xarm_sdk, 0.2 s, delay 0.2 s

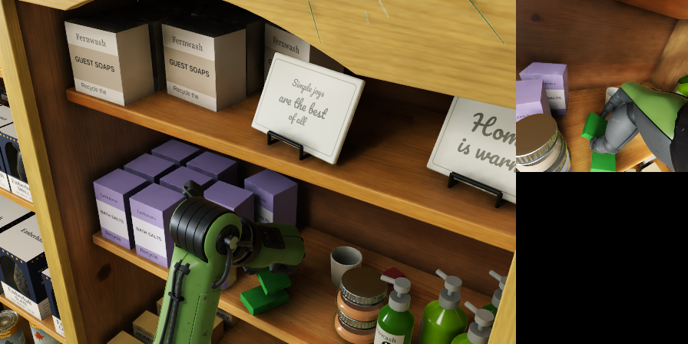R 685 -244 60, 34 28 -90, 75 -65 8, 25, tips 15 18 124, 16 70 125, 6 45 63, -11 43 56. Camera 97 -580 617, 74 45 -50, 52 -85 0
arm.set_servo_cartesian([684.9, -243.6, 60.1, 174.6, -25.6, 51.4])
arm.set_gripper_position(219)
arm.move_thumb(15.3, 17.8, 124.4)
arm.move_index(15.7, 70.5, 125.3)
arm.move_middle(6.0, 44.6, 63.4)
arm.move_ring(-10.5, 43.4, 55.8)

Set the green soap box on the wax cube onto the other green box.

arm.set_servo_cartesian([669.1, -243.1, 54.7, 176.3, -25.2, 49.7])
arm.set_gripper_position(88)
arm.move_thumb(16.2, 27.8, 123.0)
arm.move_index(16.8, 60.2, 123.3)
arm.move_middle(6.0, 44.6, 63.8)
arm.move_ring(-10.5, 43.4, 55.7)
